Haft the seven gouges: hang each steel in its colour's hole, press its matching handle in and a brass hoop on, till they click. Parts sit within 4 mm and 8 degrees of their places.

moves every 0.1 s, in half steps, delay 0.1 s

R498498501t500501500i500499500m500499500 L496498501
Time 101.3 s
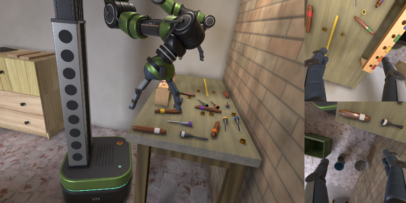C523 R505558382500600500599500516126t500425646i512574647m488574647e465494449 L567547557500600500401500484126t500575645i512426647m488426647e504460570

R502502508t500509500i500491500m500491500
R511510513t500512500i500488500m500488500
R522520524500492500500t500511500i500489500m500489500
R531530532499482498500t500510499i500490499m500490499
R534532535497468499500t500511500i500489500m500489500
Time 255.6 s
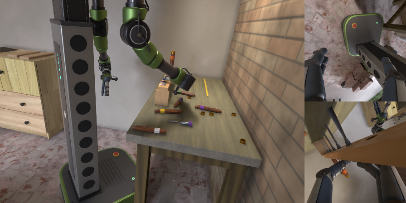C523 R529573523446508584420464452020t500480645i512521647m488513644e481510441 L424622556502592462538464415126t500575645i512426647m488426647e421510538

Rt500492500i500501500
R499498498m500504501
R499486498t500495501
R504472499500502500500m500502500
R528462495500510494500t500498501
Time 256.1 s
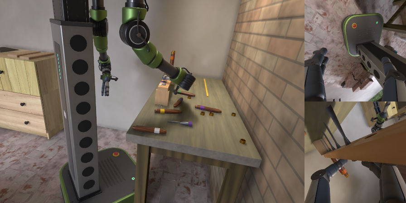C523 R529572523446508584420464452034t500472645i512524647m488522646e481510441 L424622556502592462538464415126t500575645i512426647m488426647e421510538

R558458490502520487500t500501500i500502500m500503500
R585460483502530479500t500502500m500503500
R600464477501538477500
R604468471498542475500
R599474468497544478500t500501500
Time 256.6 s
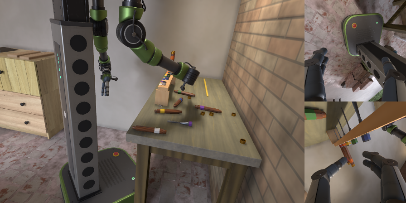C523 R543565521462513592410474466036t500472646i512526647m488526646e477510440 L425622556502592462538464415126t500575645i512426647m488426647e421510538

R585482469496544480500
R564492469493546483500
R538506469489546487500
R517518467485546492500
R495530466482546497500
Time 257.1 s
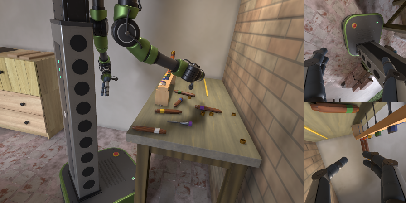C523 R558563515493521598401485496036t500473646i512526647m488526646e472509439 L425622556502592462538464415126t500575645i512426647m488426647e421510538

R482538462479546500500
R473542454477546505500
R473542450475544506500
R478536444475544508500
R486534442476544510500
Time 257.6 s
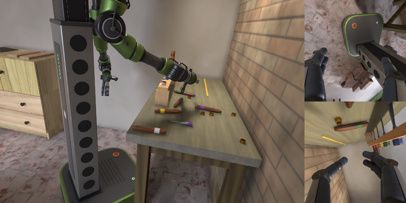C523 R555571507522535591405485529036t500473646i512526647m488526646e459506432 L424622556502592462538464415126t500575645i512426647m488426647e421510538

R487532439475542512500
R489532439474540517500
R486530437473538521500
R484532438474538523500
R481528439474538525500
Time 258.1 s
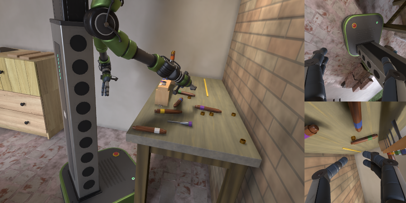C523 R553577495541553574419484556036t500473646i512526647m488526646e453503424 L424622556502592462538464415126t500575645i512426647m488426647e421510538

R479526440475536527500
R477522440473534527500
R477520442474534529500
R475516443474532529500
R477514442474532531500
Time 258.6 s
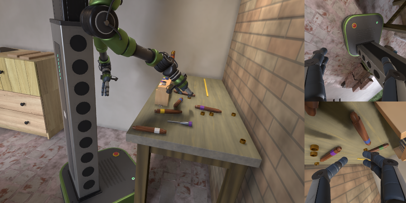C523 R549583482545572552438483577036t500473646i512526647m488526646e453501418 L424622556502592462538464415126t500575645i512426647m488426647e421510538

R477510442474532531500
R478508444474532531500
R473508448475530533500
R468508452475530533500
R461508456477528535500
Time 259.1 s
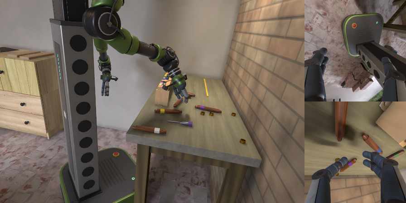C523 R545585472538587531458486590036t500473646i512526647m488526646e455502419 L424622556502592462538464415126t500575645i512426647m488426647e421510538

R454508460478528536500
R449506466479528538500
R444506470479526538500
R441510475479524540500
R443514480481522538500
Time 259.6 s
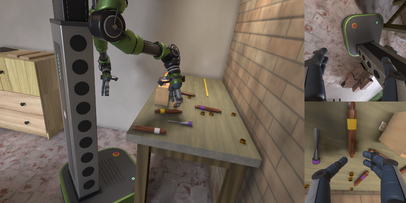C523 R536587463519597512479493597036t500473646i512526647m488526646e459504422 L424622556502592462538464415126t500575645i512426647m488426647e421510538

R453522485484518530500
R468526491490512520500
R481522493
R491512497497504505500
R497504499499502503500
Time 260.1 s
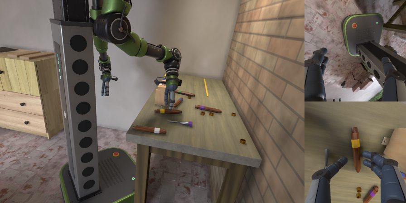C523 R527591460501600500491500600036t500473646i512526647m488526646e463506425 L425622556502592462538464415126t500575645i512426647m488426647e421510538

hold
hold
hold
hold
R498510501
R499520504
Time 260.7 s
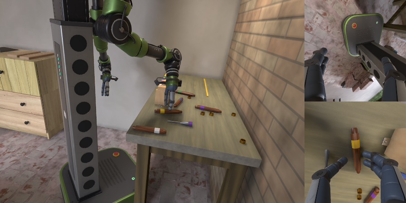C523 R527592460500600500492500600036t500473646i512526647m488526646e463506425 L424622556502592462538464415126t500575645i512426647m488426647e421510538

R499534504
R502540506
R501538504
R501530502
R500520500
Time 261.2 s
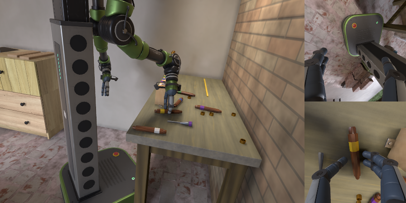C523 R527598461500600500492500600036t500473646i512526647m488526646e466507427 L424622556502592462538464415126t500575645i512426647m488426647e421510538

R499510498
hold
Rt500505500i500495500m500495500
hold
Rt500505500
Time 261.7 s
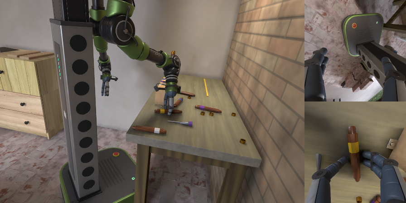C523 R527600461500600500492500600033t500474646i512525647m488524646e467507428 L424622556502592462538464415126t500575645i512426647m488426647e421510538

Rt500505500i500495500m500495500
Rt500505500i500495500
Rt500506500i500495500m500496500
Rt500506500i500495500m500495500
Rt500506500i500495500
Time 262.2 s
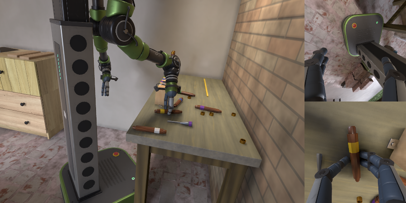C523 R527600461501600499492501600022t500479646i512518647m488518646e467507428 L424622556502592462538464415126t500575645i512426647m488426647e421510538

R500504500503498501500t500506500i500495500m500495500
Rt500503499i500499500m500499500
Rt500514494i500491496m500491496
Rt500525488i500483492m500483492
Rt500531483i500476489m500477489
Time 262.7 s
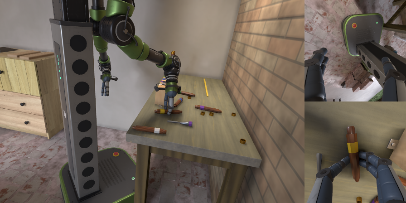C523 R527600461500600500491500600016t500482645i512515646m488515646e466507428 L424622556502592462538464415126t500575645i512426647m488426647e421510538

R500502500i500477489
hold
Rt500528485m500477489
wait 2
R500488500
R500470500500502500500
R504444507506506500500
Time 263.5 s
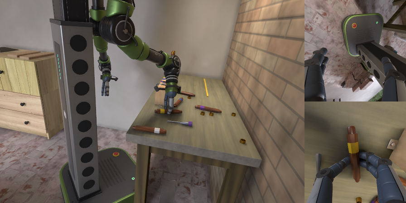C523 R527600461500600500491500600014t500483644i512515646m488515646e466507428 L424622556502592462538464415126t500575645i512426647m488426647e421510538

R510424512513514500500
R517412522521520500500
R526410528528528502500
R531412532534530502500
R534416535536532501500
